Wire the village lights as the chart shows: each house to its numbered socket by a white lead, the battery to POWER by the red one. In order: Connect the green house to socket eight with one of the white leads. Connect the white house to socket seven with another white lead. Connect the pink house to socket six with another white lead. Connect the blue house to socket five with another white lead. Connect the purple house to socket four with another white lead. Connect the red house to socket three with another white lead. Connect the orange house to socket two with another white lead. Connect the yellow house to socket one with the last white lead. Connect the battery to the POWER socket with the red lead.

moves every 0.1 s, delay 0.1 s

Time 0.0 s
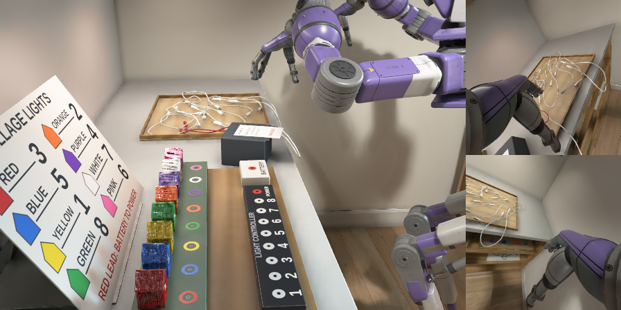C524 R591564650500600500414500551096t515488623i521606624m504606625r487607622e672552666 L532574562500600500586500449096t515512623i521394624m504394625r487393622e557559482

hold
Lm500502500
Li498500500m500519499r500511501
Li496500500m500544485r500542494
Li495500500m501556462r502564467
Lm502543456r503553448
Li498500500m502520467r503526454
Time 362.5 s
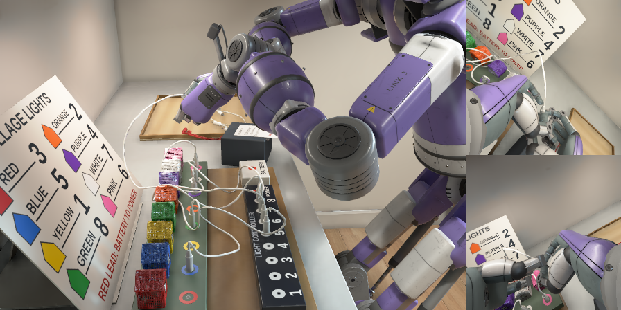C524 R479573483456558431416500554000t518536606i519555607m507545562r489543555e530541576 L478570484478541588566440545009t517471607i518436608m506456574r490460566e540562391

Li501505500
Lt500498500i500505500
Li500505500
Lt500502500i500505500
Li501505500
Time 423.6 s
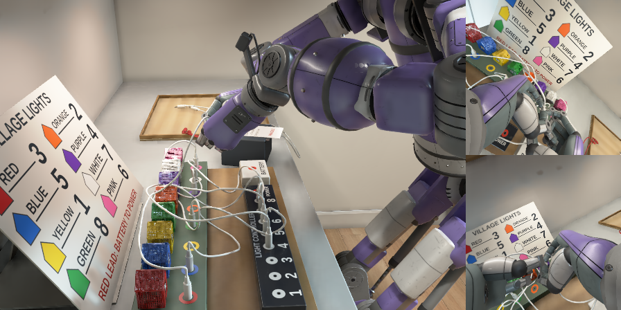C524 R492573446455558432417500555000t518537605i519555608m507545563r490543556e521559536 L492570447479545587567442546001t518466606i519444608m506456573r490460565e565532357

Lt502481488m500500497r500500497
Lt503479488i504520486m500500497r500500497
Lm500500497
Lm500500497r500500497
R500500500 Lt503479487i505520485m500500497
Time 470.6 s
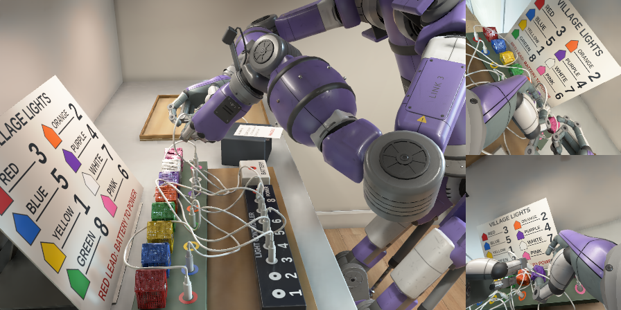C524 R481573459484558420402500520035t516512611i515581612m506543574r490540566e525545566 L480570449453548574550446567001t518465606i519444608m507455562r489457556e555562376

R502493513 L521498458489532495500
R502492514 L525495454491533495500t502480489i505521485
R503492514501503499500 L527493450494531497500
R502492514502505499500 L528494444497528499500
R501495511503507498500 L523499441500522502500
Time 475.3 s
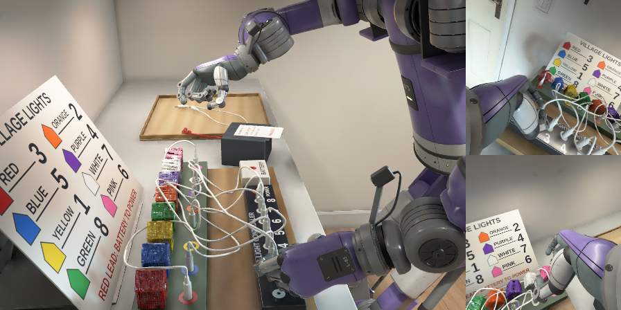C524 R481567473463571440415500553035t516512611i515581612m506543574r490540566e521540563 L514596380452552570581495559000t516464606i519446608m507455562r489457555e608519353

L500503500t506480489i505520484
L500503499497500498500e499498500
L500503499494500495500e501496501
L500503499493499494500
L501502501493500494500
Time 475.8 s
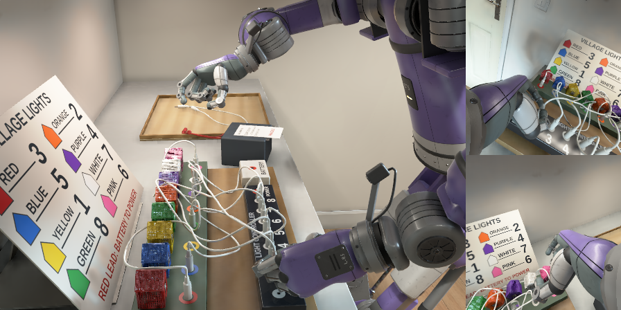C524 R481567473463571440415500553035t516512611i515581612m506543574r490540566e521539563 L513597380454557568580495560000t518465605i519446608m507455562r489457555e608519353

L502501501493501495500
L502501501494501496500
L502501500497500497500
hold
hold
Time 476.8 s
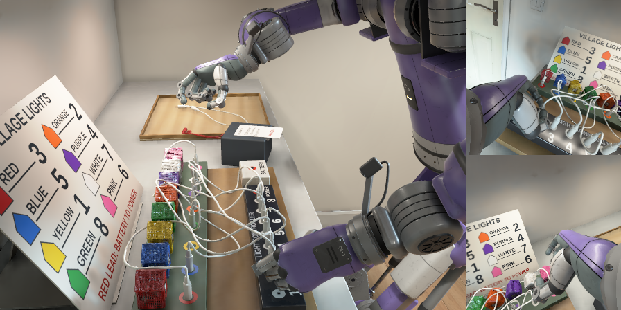C524 R481567473463571440415500553035t516512611i515581612m506543574r490540566e521539563 L514598380454563562580499560000t518465606i519446608m507455562r489457555e609519353

L502508500
hold
L503507499
L503507499
hold
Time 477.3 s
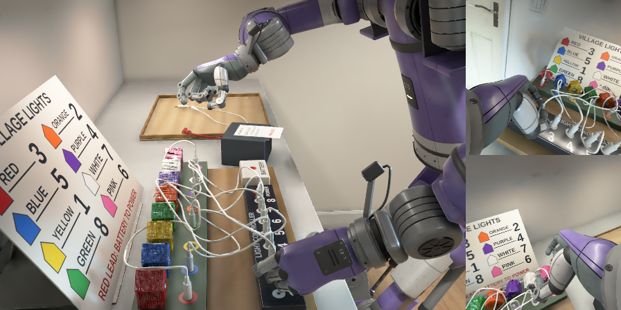C524 R481567473463571440415500553035t516512611i515581612m506543574r490540566e521539563 L514599380453563562580500560000t518465605i519446608m507455562r489457555e607518353

hold
hold
L502501500
L502497500
L501497500
hold
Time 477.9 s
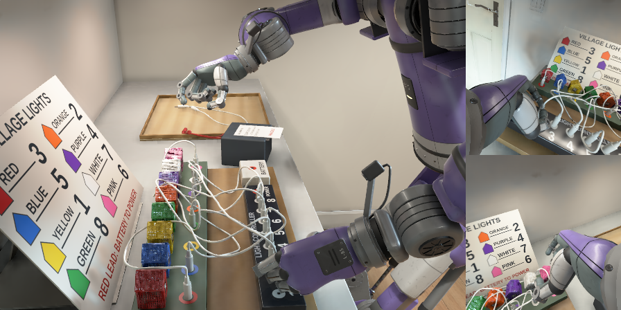C524 R481567473463571440415500553035t516512611i515581612m506543574r490540566e521539563 L514598380454563562580500560000t518465606i519446608m507455562r489457555e608518353

L501501500
L501504500
L501506500
L502507499
L502508499
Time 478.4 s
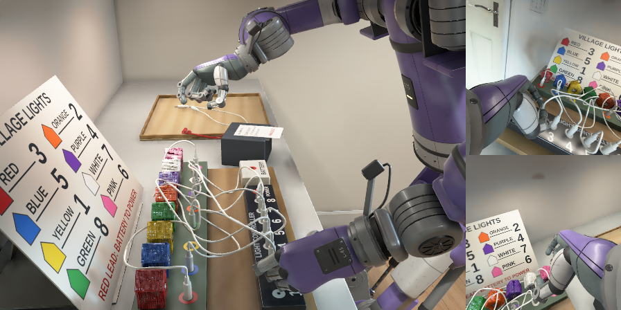C524 R481567473463570440415500553035t516512611i515581612m506543574r490540566e521539563 L514598380454563562580500560000t518465606i519446608m507455562r489457555e608518353

L503508499
L503508500
hold
hold
hold
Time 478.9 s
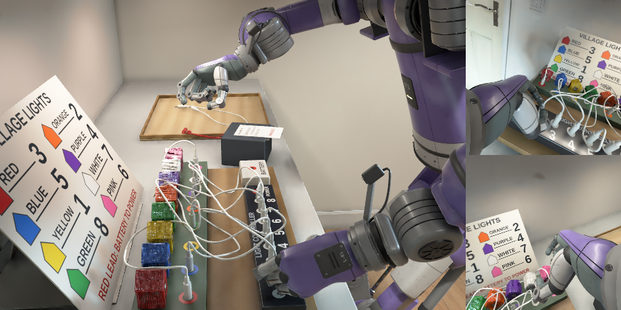C524 R481567473463571440415500553035t516512611i515581612m506543574r490540566e521539563 L514600380454563562580500560000t518464605i519446608m507455562r489457555e607519353

hold
Rt501505495i501495495 L501502500500500500500t501490496i502512492
Rt501511495i501489495 L500500500t500499500i500501500
Rt501511496i501489496 Lt500501500i500499500
R499500502500499501500t501510499 L500500500t500501500i499499500
R495503513501494506500t500501500i500495500 L501499499t500502500i500499500
R491506527502487513500t500499500i500496500 L502497497t500503499i500498499
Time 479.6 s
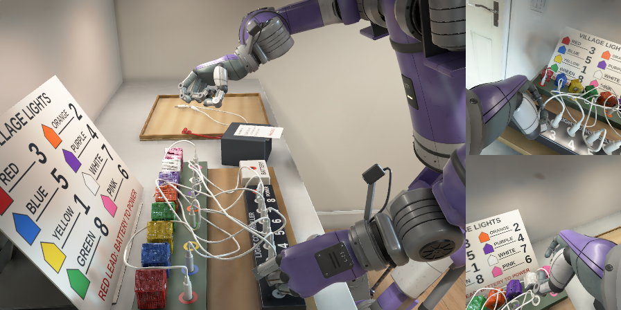C524 R481567473463570439414499551016t517525606i517570607m506543574r490540566e523539566 L514599380454563562580500560002t519466606i519444608m507455562r489457555e607518353

R488509539503482518500t500498500 L503496496t499508499i499489499m500501504r500501504
R487510544505479521500t500503500e548492556 L503494495t498510500i498489499m500502507r500501505
R487512546509477522500t500503500e548489548 L504492493t499505501i499492500m500501508r500500506
R488513543511477520500t500504499i501496499m500500499r500500499e542489536 L506490492t499499501i499498500m500501507r501501505
R488513542514477519500t500501500i500500501m500501500r500501500 L507487490m500500505r501501505
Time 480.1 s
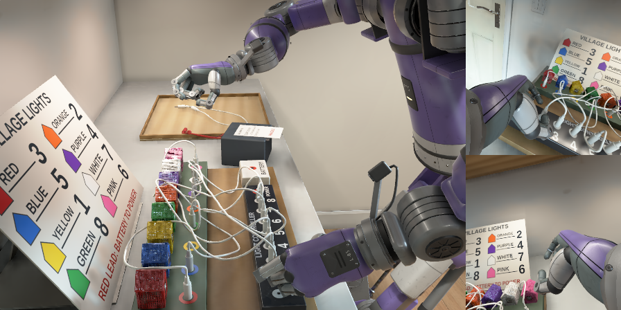C524 R475571491462564433408469523014t517525607i517567608m506543574r490540566e540536587 L516597378454563562580500560016t517476606i517433607m507457569r489458560e611518354

R489513540516478517500t500502499i500497499r500500499 L507486491t500498500
R490511535516480513500t501500500i499502500m500500501r500500501 L506485493r500501503
R491510530515483510500i500501500 L504486494m500500501
R491508527515484509500 L504487495
R490510530518482509500 L504485494
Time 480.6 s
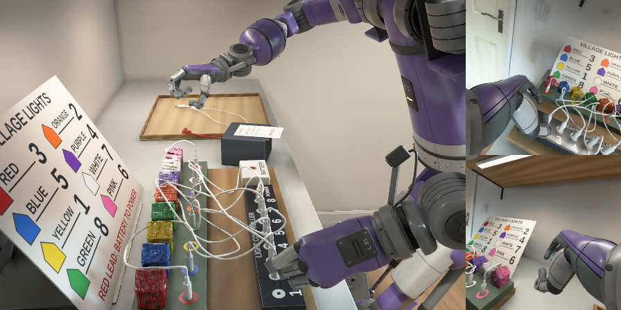C524 R470577510468572438420445478012t517527606i517566607m506544574r490540566e554535595 L519590373454563562580500560013t517473606i517433607m507457574r490460566e616513356

R489511534520480508500 L504482495
R488510536522479506500 L503480496
R487509536523479504500 L502480497
R487509536524478501500 L502480497
R488510535524478498500 L501480499
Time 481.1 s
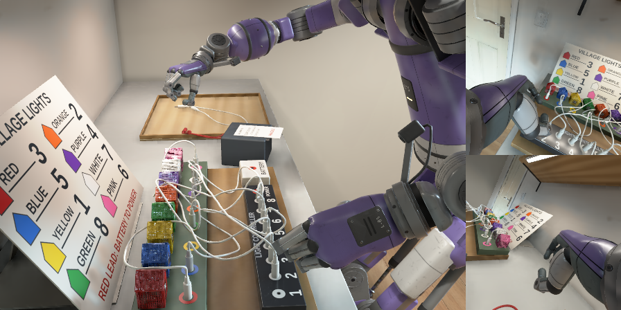C524 R463584530477589460445455430012t518527606i518566608m506543575r490540567e552540593 L521580371454563562580500560013t517473606i517433607m507457574r490460566e618501358

R487508536525479495500 L500482500
R487507535524481492500 L500485500
R487504532521483490500 L500487500
R489503526518486490500 L500489500
R494501514511492494500 L500494500
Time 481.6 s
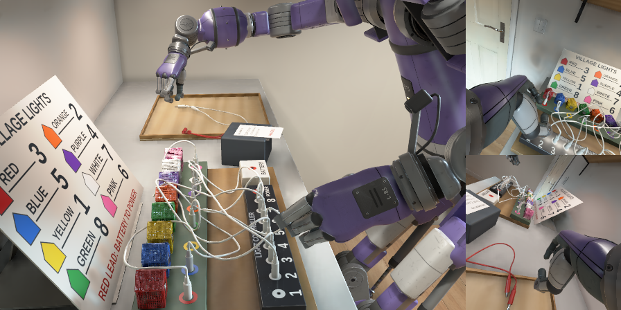C524 R458588549497600493472492404012t518527606i518566608m506543575r490540567e533536581 L521571371454563562580500560013t517473606i517433607m507457574r490460566e619494360

hold
hold
hold
hold
hold
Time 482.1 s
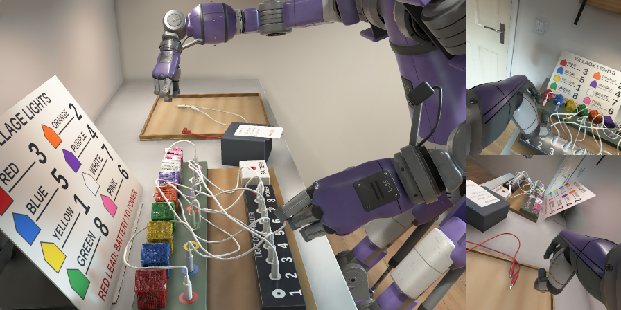C524 R457588551500600500476500403012t518527606i518566608m506543575r490540567e532535579 L521570371454563562580500560013t517473606i517433607m507457574r490460566e619494361

L499500501
L495502505500501499500
L488504513500503497500
L480507523499506495500
L475508532499507494500
L470507541498507494500
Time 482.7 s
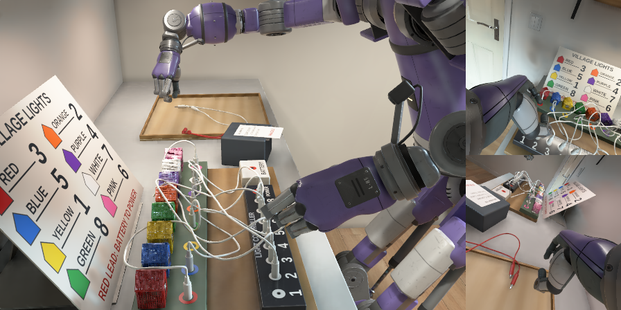C524 R457588551500600500476500403012t518527606i518566608m506543575r490540567e532535579 L515572377460566564583497555013t517473606i517433607m507457574r490460566e612497357

L467504546497507494500e471527487
L466499550496507495500e465526488
L466496551495505496500e462530490
L467488552495503498500e462538493
L470481547495499500500
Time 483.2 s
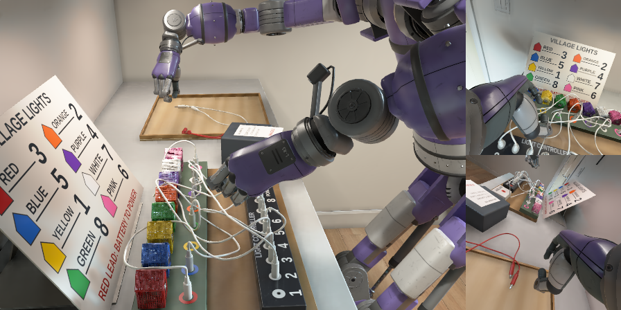C524 R457588551500600500476500403012t518527606i518566608m506543575r490540567e532535579 L501573400473572564588492546013t517473606i517433607m507457574r490460566e599509352

L474474542496496503500
L477470535498494505500e466538504
L482469525500491505500e470537507
L487471516502489505500e475536509
L490469511503489506500e478532510
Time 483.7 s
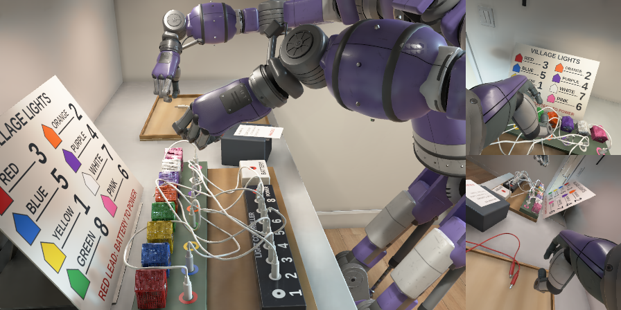C524 R457588551500600500476500403012t518527606i518566608m506543575r490540567e532535579 L487561419466574558585498553013t517473606i517433607m507457574r490460566e581529353

L494475505503489504500e482528510
L497480501503490503500e486522509
L499486500503493502500e491515507
L500493500502496501500e495508504
Le498504502
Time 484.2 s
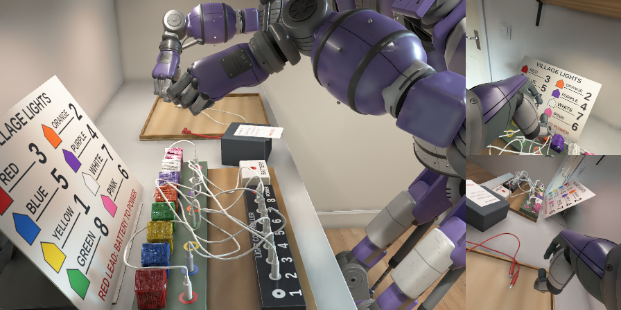C524 R457588551500600500476500403012t518527606i518566608m506543575r490540567e532535579 L484548422451568555574500567013t517473606i517433607m507457574r490460566e572541358

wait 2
L500500500
hold
B500498500
B500493500
B500488500
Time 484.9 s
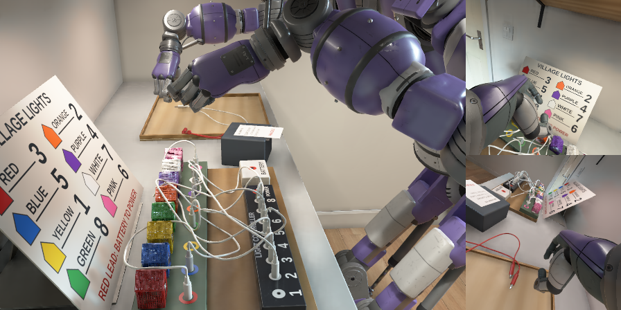C524 R457588551500600500476500403012t518527606i518566608m506543575r490540567e531535579 L484547422450567554573500568013t517473606i517433607m507457574r490460566e572542358

B500483500
B500478500
B500474500
B500471500
B500468500
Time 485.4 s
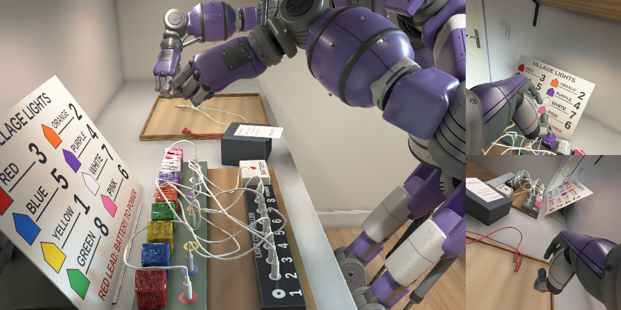C524 R456588561500600500476500403012t518527606i518566608m506543575r490540567e531535589 L483547431450567555573500568013t517473606i517433607m507457574r490460566e571542368

B500465500
B500463500
B500462500
B499460500
B499460500
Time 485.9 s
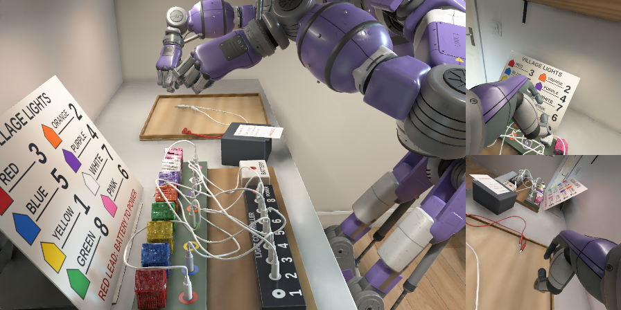C524 R455588579500600500476500403012t518527606i518566608m506543575r490540567e530535607 L482547449450567554573500568013t517473606i517433607m507457574r490460566e570542386

B500461499
B500464499
B500466500
B500467500
B500470500
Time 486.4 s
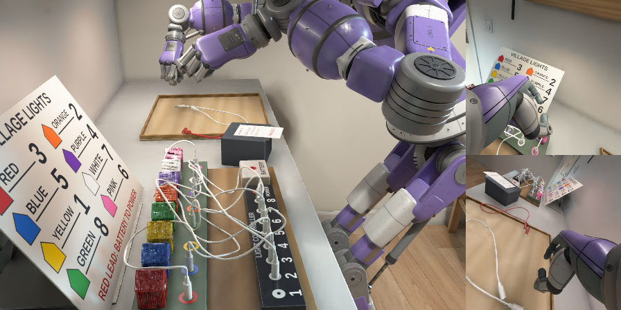C524 R455588599500600500476500403012t518527606i518566608m506543575r490540567e529535626 L481548469450567555573500568013t517473606i517433607m507457574r490460566e569542405

B500474500
B500479500
B500483500
B500488500
R500500500 B500493500
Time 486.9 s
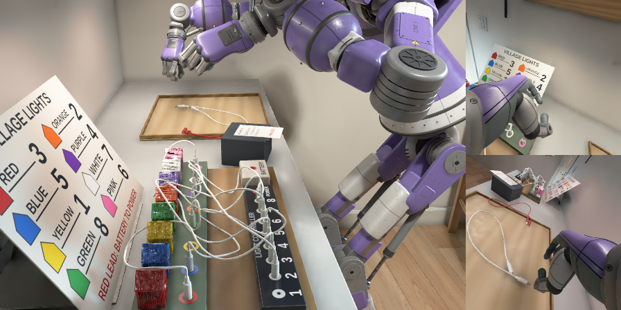C524 R454588612500600500476500403012t518527606i518566608m506543575r490540567e529535640 L481547482450567554573500568013t517473606i517433607m507457574r490460566e569542419

hold
hold
hold
hold
hold
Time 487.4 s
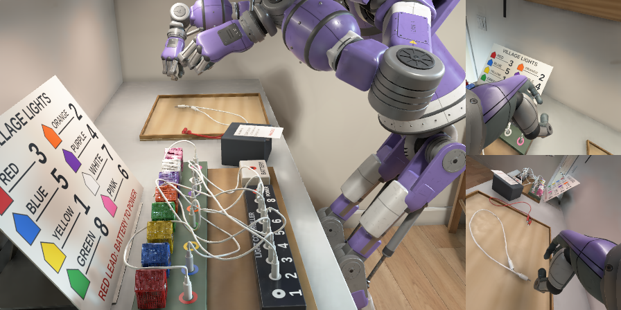C524 R454588613500600500476500403012t518527606i518566608m506543575r490540567e529535641 L481547483450567555573500568013t517473606i517433607m507457574r490460566e569542420

R500503501 L499506516500501500500
R499507501 L498513532499502499500
R498511501 L497518547499502499500
R498511501500499500500 L496520552499502499500
R499512501 L497521556499503499500e461531542
